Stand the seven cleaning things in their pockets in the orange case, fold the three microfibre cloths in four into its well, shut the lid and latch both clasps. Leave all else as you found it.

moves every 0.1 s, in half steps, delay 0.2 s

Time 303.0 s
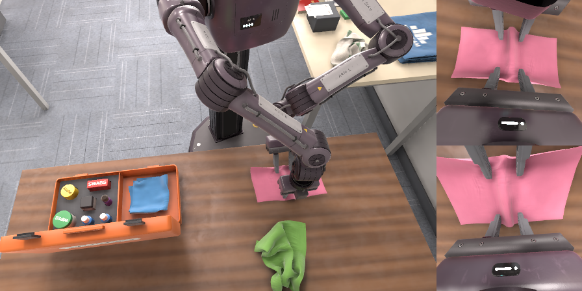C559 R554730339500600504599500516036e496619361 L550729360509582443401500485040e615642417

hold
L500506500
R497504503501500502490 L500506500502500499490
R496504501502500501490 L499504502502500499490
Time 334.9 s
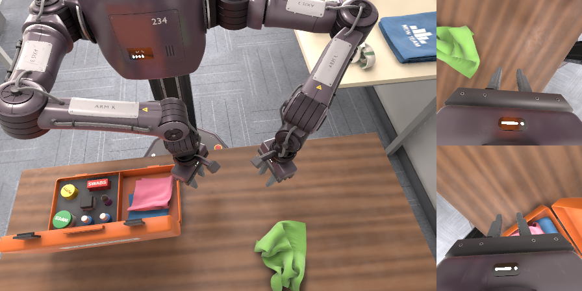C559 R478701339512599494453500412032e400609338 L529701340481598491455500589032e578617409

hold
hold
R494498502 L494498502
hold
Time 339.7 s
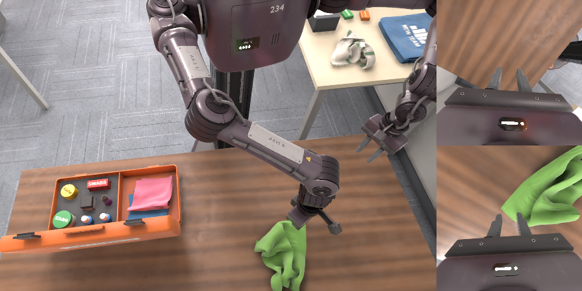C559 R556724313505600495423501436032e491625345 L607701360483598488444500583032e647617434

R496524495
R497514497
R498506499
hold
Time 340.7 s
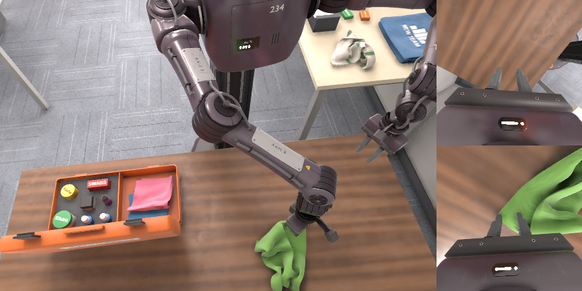C559 R556730311504600495423500436032e493629347 L607701360483598488444500583032e647617434

R496504501500500500497
R496506501
hold
R496504501500500500508
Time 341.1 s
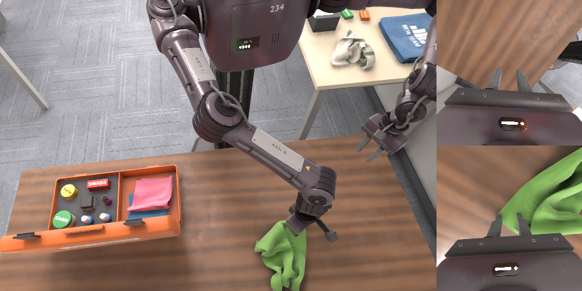C559 R556730311504600495423500436032e494629347 L607701360483598488444500583032e647617434

R496504501
hold
hold
hold
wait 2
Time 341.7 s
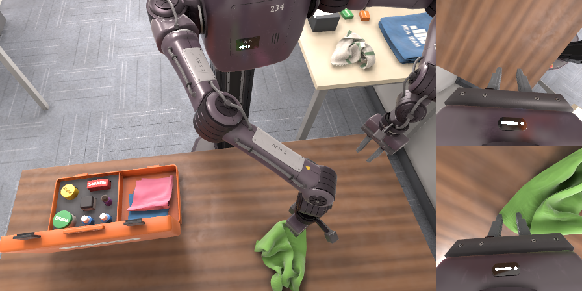C559 R556730311504600495423500436029e494629347 L607701360483598488444500583032e647617434

R496504501499500498490
hold
R496504501498500501500
hold
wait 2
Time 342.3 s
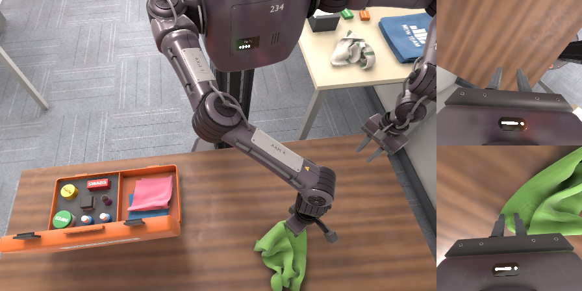C559 R556730311505600495423500436020e494629347 L607701360483598488444500583032e647617434

R497504503500500500490
R497504503500500500490
hold
hold
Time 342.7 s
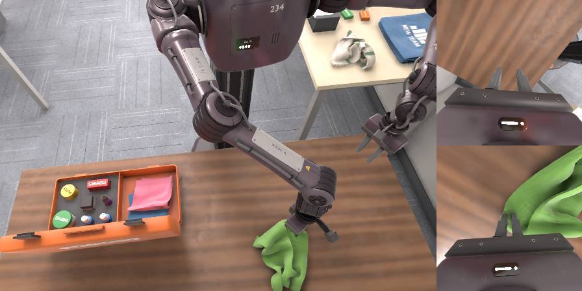C559 R556730311505600495423500436009e494629347 L607701360483598488444500583032e647617434

R494504502500500500495
R494504502500500500495
R494506502500500500495
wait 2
R495504504
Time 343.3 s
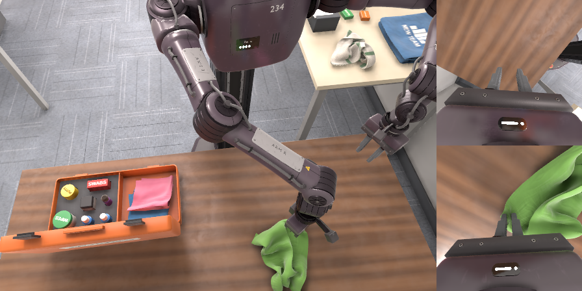C559 R556730311505600495423501436002e494629347 L607701360483598488444500583032e647617434

hold
hold
hold
hold
R494506502
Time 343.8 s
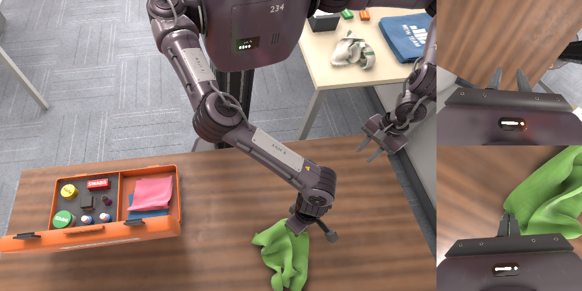C559 R556730311505600495423501436002e494629347 L607701360483598488444500583032e647617434

hold
hold
R494504502
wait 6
R495506504
hold
hold
R494504502
hold
hold
hold
hold
hold
R495506504
hold
hold
R494504502
hold
hold
hold
hold
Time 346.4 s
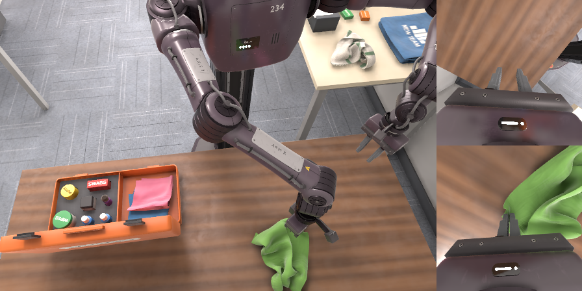C559 R556730311505600495423501436002e494629347 L607701360483598488444500583032e647617434

R495506504
hold
hold
hold
R494504502
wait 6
R497506503
hold
R495504504
hold
hold
hold
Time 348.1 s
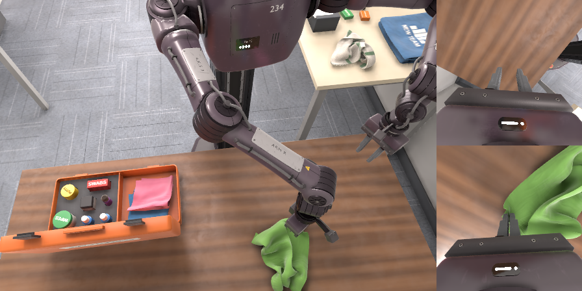C559 R556730311505600495423500436002e494629347 L607701360483598488444500583032e647617434

R494494508 L495498495
R492484517 L490498486
R490478525 L483500478500498500500
R486480533498500501500 L478502473500494500500
R483488538498498501500 L473504470499490498500
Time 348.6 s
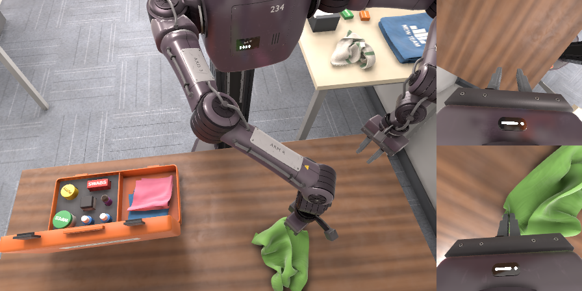C559 R556728313505600495423500436002e490627345 L606701357483598488444500583032e647617431

R483494542499496498500 L470506467499488498500
R481498543499494498500 L469506463500488500500
R481498543500494500500 L469506463502488499500
R481498545500496500500 L469506463501488498500
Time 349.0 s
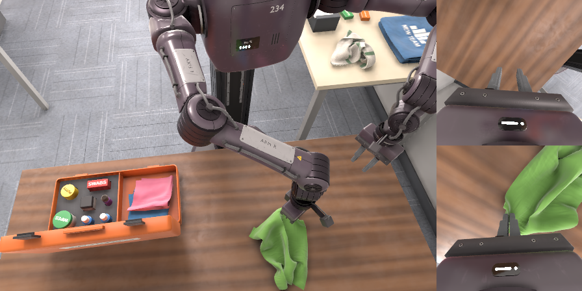C559 R552726322505600494425500434002e482626342 L601702350484598487437500578032e644618421

R481498545499496498500 L469506463499488498500
R481498545499494498500e480498495 L468506465500488500500
R481496543500494500500e484492496 L470506465500488500500
R481496543500496500500 L470508465499488498500
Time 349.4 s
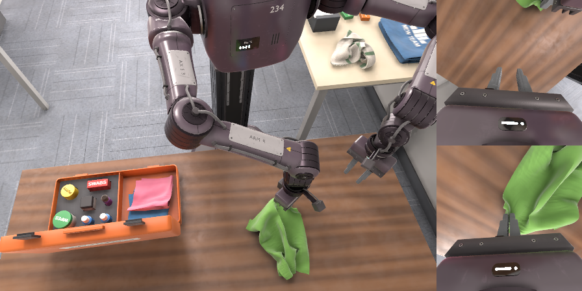C559 R549726331506600493427500431002e477626341 L594704341486598487430500572032e640620411

R481498543500496500500 L470508465499488498500
R481500545500494500500 L470506465499488498500
R481498543499494498500 L469504463500486500500
R481498543499496498500 L467506463500488500500
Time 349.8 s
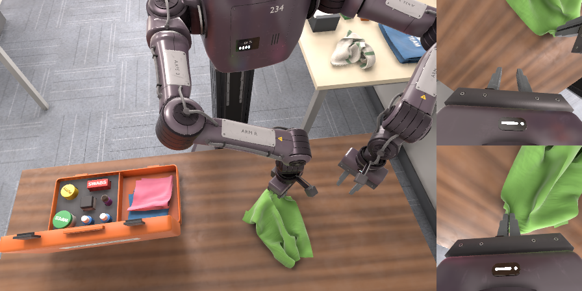C559 R545726340506600493430500428002e473626340 L588706333488598486424500565032e635622401

R481498543500496500500 L468506465499488498500
R483498538500496500500 L473506470501490498500
R488498530500496500500e498494499 L479504477500492500500
R492498517e502494499 L489502489500494500500
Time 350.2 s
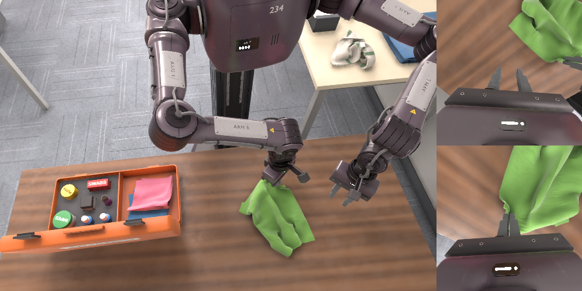C559 R541726350508599493433500426002e469627340 L581708324490598486418500557032e628623393

R498498507
L499498502
hold
hold
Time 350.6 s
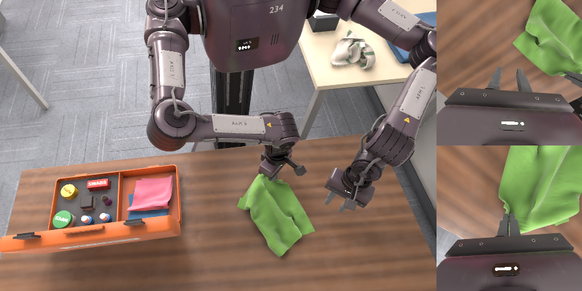C559 R540725352508599493434500425002e470626340 L579708322491599486416500554032e627623391

L490506494
L478518489503498497497
L464530481507496494500
L453540473507494494500
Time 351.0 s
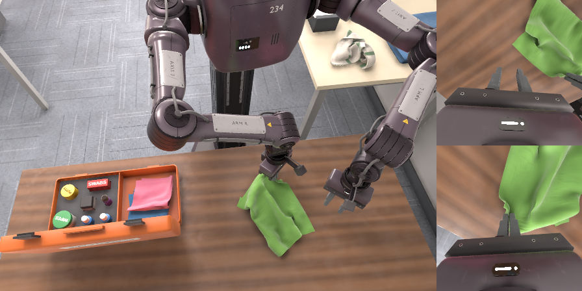C559 R540725353507600493434500425002e470626340 L577711321491599487416500554032e624624388

L449544473507494494500
L454544475507494496500
L467538484503496497500
L479534493501498498500
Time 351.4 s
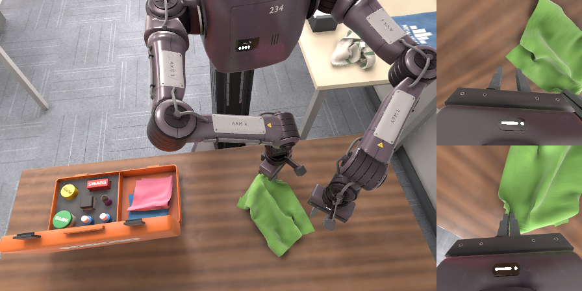C559 R540726352508600494434500425002e470626340 L567720314496600493413500550029e609629378

L489530497
L491526498
L494520502
L496512501
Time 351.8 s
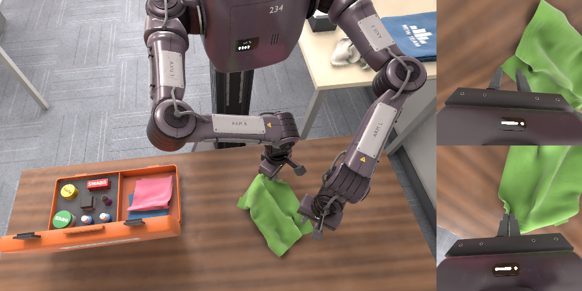C559 R540725352508599493434500425002e470626340 L564728313497600494413500549029e602633376

L498506501
L499500502
hold
hold
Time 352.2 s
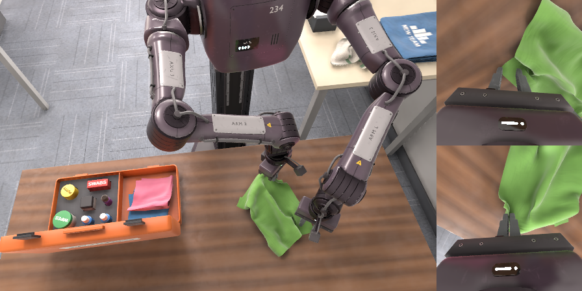C559 R540726352508599493434500425002e470626340 L563730312497600494413500549029e602634376

hold
hold
L501498502
L501498504
L501498504
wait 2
L501500502
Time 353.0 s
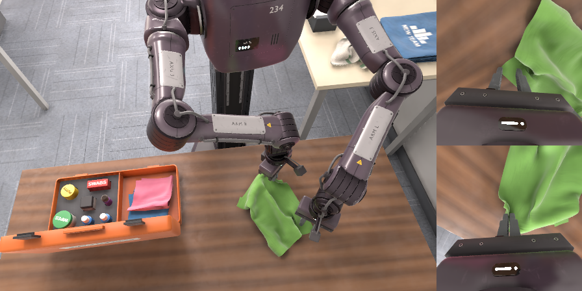C559 R540726352508599493434500425002e470626340 L564730313497600494413500549029e602633376

L499502502
L499506502
L499506502
L499506502500500500497
L499508502500500500496
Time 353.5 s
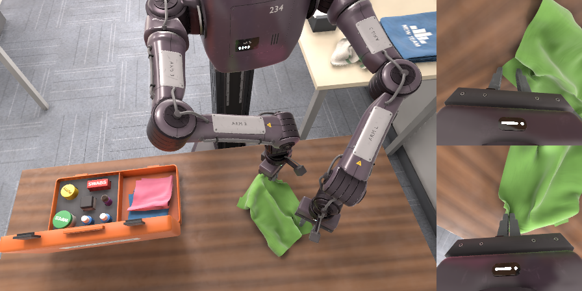C559 R540725352508599493434500425002e470626340 L563730312497600493413500549029e602634376

R498500501 L499506502500500500509
hold
hold
hold
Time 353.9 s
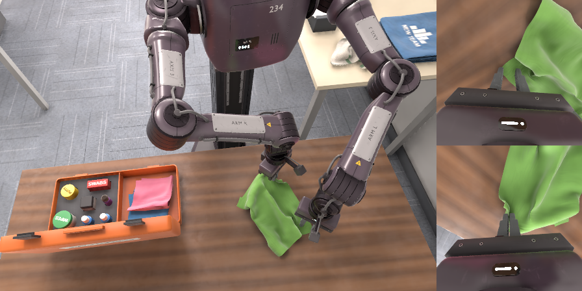C559 R540726352508599493434500425002e470626340 L563730312497600494413500549025e601634376

hold
hold
L501506504500500500490
hold
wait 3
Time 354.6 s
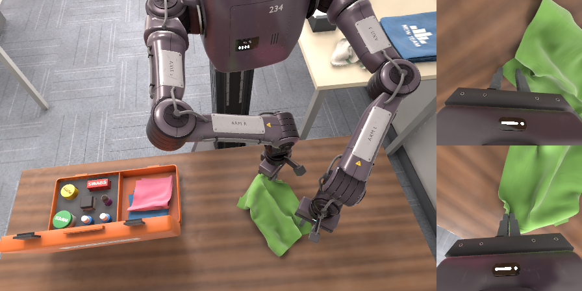C559 R540726352508599493434500425002e469626340 L563730312497600494413500549018e601634376

hold
L501506504500500500491
hold
L501508504
hold
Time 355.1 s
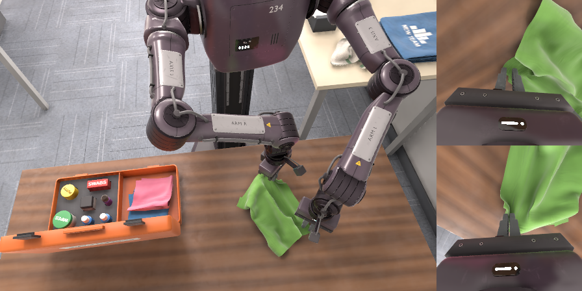C559 R540726352508599493434500425002e469626340 L563730312497600494413500549009e601634376

L501506504500500500495
L501506504500500500495
hold
hold
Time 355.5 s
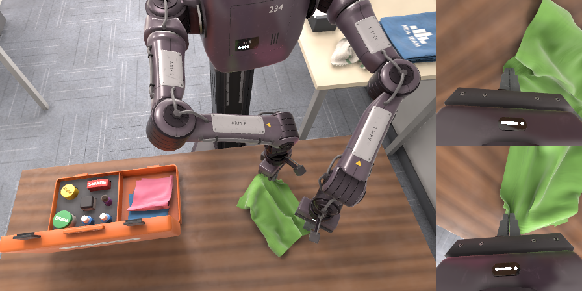C559 R540726352508599493434500425002e469626340 L563730312497600494413500549000e601634376

hold
hold
L501508504
hold
hold
L501506504
hold
hold
L501508504
hold
L501506504
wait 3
L501508504
hold
L501506504
hold
hold
L501508504
hold
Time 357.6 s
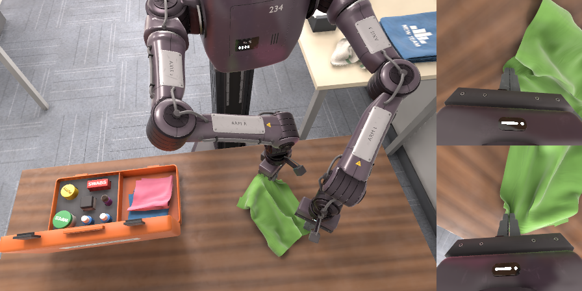C559 R540726352508599493434500425002e469626340 L563730312497600494413500549000e601634376

L501506504
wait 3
L501508504
hold
L501506504
hold
hold
L501508504
hold
L501506504
hold
hold
L501508504
hold
L501506504
hold
hold
L501508504
hold
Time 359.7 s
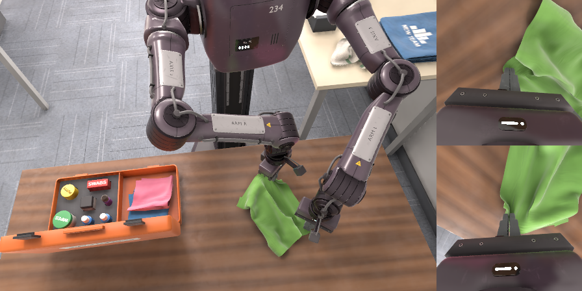C559 R540726352508599493434500425002e469626340 L563730312497600494413500549000e601634376

L501506504
hold
hold
L501508504
hold
L501506504
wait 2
R501498498 L501498504
R505496495 L501490504500500500536
R506494492 L499482502
R506494490 L499476502
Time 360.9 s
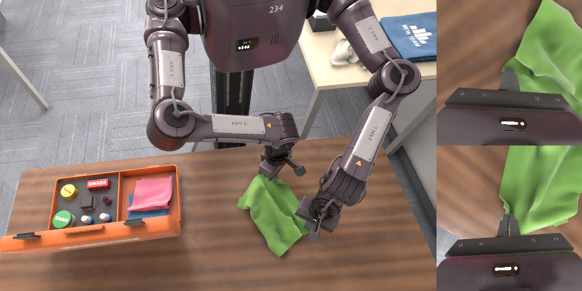C559 R540725351508600494434500425002e470626340 L564730312497600494413500549000e602634376

R505494488 L499480504
R506494490 L501488504
R504496493 L501494502
R503498495
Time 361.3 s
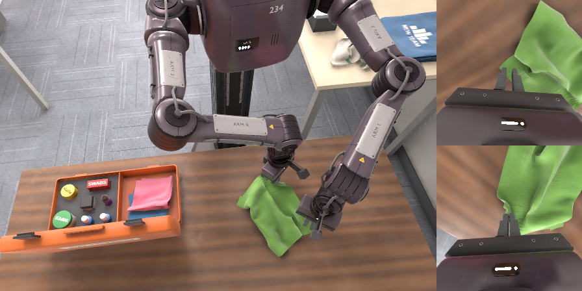C559 R542724349508600494434500425002e470625340 L563726313497600494413500549025e603632376

hold
hold
hold
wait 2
R501500502
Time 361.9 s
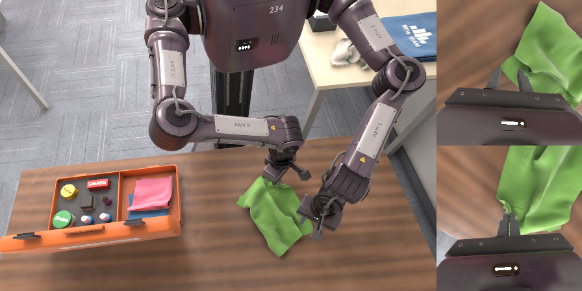C559 R542724348508599493434500425002e471625340 L564726312497600494413500549036e603632376

hold
hold
R499498502
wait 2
L497498505502508499500
L496500507501518498500
L494500510503524497500
